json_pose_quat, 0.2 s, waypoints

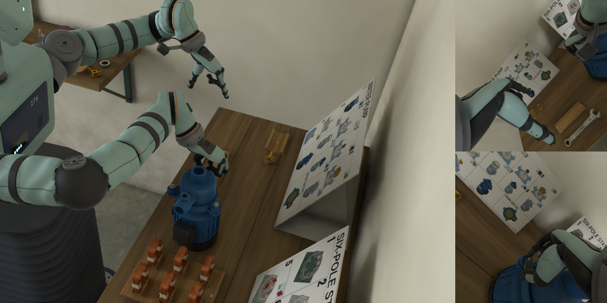R 545 45 161, 0 0 -100, 99 -12 0, 4, tips 12 26 91, 16 47 93, 5 38 52. L 482 237 268, 0 0 -100, -99 14 0, 60, tips 13 11 103, 12 -89 104, 5 -36 62. Base. Camera 702 -716 938, -12 74 -67, 97 23 8
{"right": {"position": [0.545, 0.045, 0.161], "rotation": [0.001, -0.749, -0.662, 0.000], "gripper": 0.004, "thumb": [0.012, 0.026, 0.091], "index": [0.016, 0.047, 0.093], "middle": [0.005, 0.038, 0.052]}, "left": {"position": [0.482, 0.237, 0.268], "rotation": [0.000, 0.656, -0.755, 0.000], "gripper": 0.060, "thumb": [0.013, 0.011, 0.103], "index": [0.012, -0.089, 0.104], "middle": [0.005, -0.036, 0.062]}, "base": [0.000, 0.000, 0.000]}

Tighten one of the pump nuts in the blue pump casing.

{"right": {"position": [0.544, 0.044, 0.160], "rotation": [0.001, -0.772, -0.636, 0.000], "gripper": 0.000, "thumb": [0.018, 0.043, 0.082], "index": [0.019, 0.031, 0.081]}, "left": {"position": [0.482, 0.236, 0.268], "thumb": [0.012, 0.010, 0.104], "middle": [0.005, -0.037, 0.062]}}
